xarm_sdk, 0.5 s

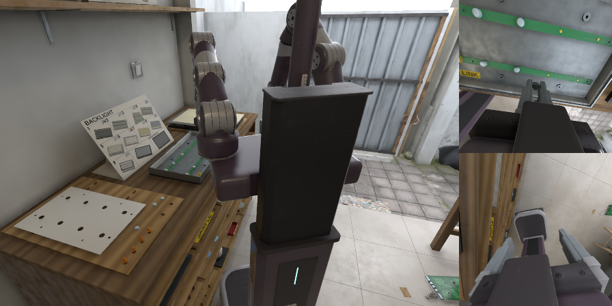R 334 -104 152, 0 0 -100, 0 -100 0, 94. L 483 197 96, -1 0 -100, 87 -49 -1, 15. Base. Camera -607 278 637, 85 -16 -50, -19 -98 -1
right.set_servo_cartesian([334.5, -103.8, 152.3, 179.9, 0.1, 0.0])
right.set_gripper_position(850)
left.set_servo_cartesian([482.9, 196.7, 96.1, -179.6, 0.4, 60.6])
left.set_gripper_position(132)
base.move(0.0, 0.0, 0.0)

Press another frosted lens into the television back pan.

right.set_servo_cartesian([334.5, -103.6, 152.2, 180.0, 0.1, 0.0])
left.set_servo_cartesian([512.4, 177.9, 61.4, -180.0, -0.1, 60.6])
left.set_gripper_position(3)
